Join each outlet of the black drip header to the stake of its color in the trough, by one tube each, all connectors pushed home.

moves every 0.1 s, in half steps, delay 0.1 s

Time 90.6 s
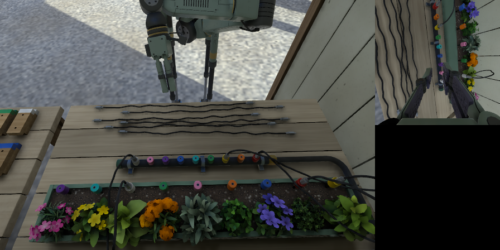C556 R479615370515581444492444417024e556583420

R377566523530500515500e412518428
R378572514534500514500e411530431
R382574506536500513500e408542434
R392572494535500511500e415552442
R405570481537502511500e419560449
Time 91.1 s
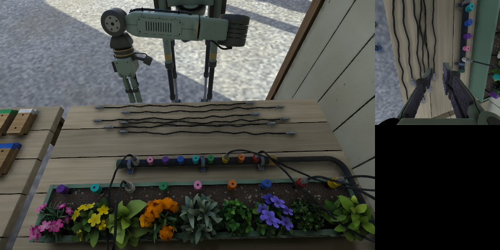C556 R446633375506595470499470404024e532588401

R430562469534502507500e435548465
R451550462529504505500e447536476
R472534461520502504500e465528484
R488522466510502503500e482520491
R496514476
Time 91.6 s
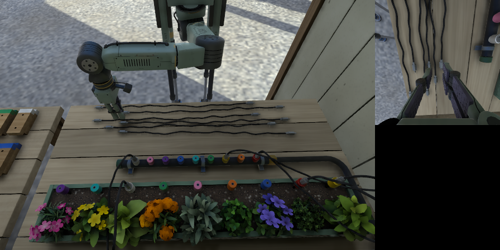C556 R429648367501600499499499400024e514599392

R497506486
R500502494
hold
hold
hold
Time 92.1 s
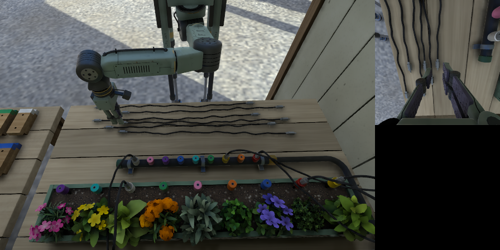C556 R428650364500600500498500400024e513601392

R504526499
R509556497
R513574494e517534494
R511578494500502500500e515534495
R506568498e509530495
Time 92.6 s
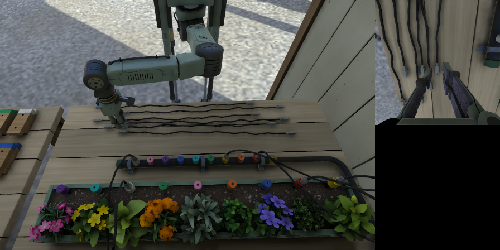C556 R430660363500600500498500400024e516606391

R502556499
R500538500
R500528500
R492514503
R484504503
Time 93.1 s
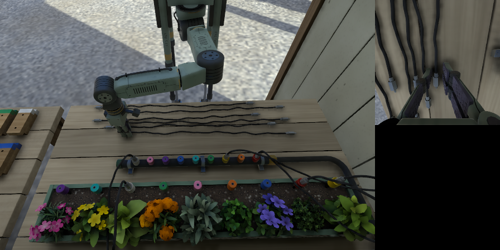C556 R431673363500600500497500400024e517613390

R486502503
hold
hold
R500500500
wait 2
R500500500500500500476
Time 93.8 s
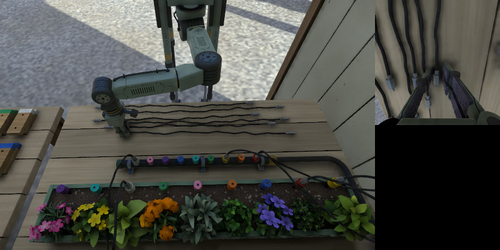C556 R428674363500600500497500400024e515613389

hold
hold
hold
hold
hold
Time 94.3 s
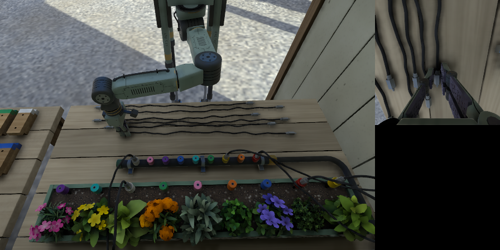C556 R428674363500600500497500400015e515613389

hold
hold
R501490502
R501470504497504497500
R501458508491510492500e491462505
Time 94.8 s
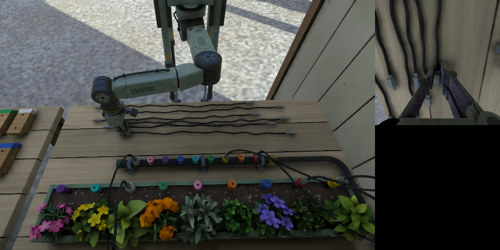C556 R429672363500600500497500400014e515613389

R503454514482518485500
R508456518474526479500
R511458521471532476500
R520460523468536473500
R530464519467534471500e496438520
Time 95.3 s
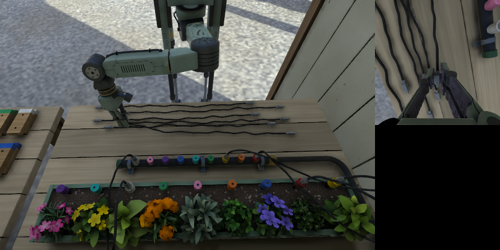C556 R430661368514596477473481405014e512601391

R540468512464534470500
R546472499467532471500
R554474486469532470500e525482513
R559476474469530470500e533492510
R564478459466528467500e539496510
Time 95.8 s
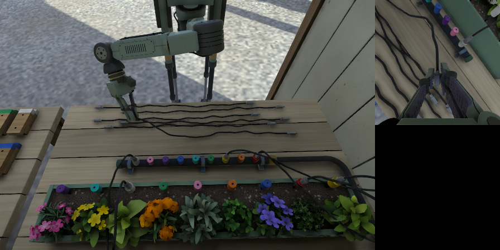C556 R441653369525580446442467425014e515588396

R567478448465526465500e542496511
R568482439465524465500e547506509
R569484428465524465500e553508512
R568490420466522463500e554520509
R563492417466520463500e549528507
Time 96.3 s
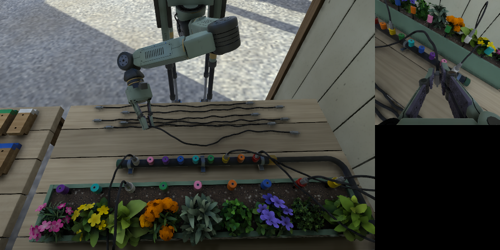C556 R461647352528546416414472456014e527588400

R554496423466518463500e537524504
R544502430468514467500e525530498
R533508440471512470500e513532494
R520512453476510472500e499520492
R511512465480506477500e492514490
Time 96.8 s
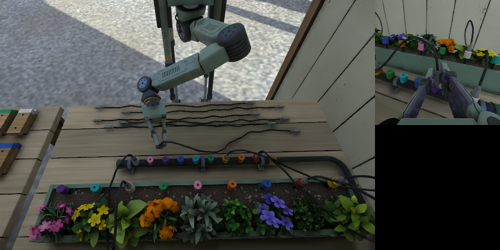C556 R473648333525512404404492474014e536596400

R506512475486504484500e492518490
R505510484492502490500e500520494
R502508489e509522497
R502504493e510518499
hold
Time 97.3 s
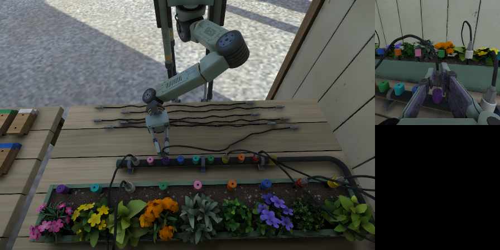C556 R475650328523500403403500477014e536601398

hold
hold
hold
hold
hold
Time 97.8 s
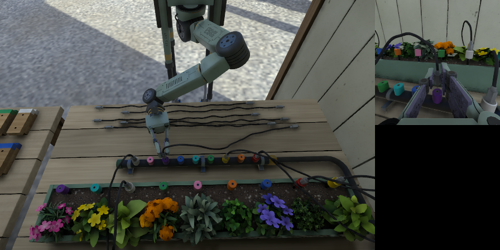C556 R475650328523500403403500477014e537602398

R500506500
R502514499
R502518499
R500518500
R498520501
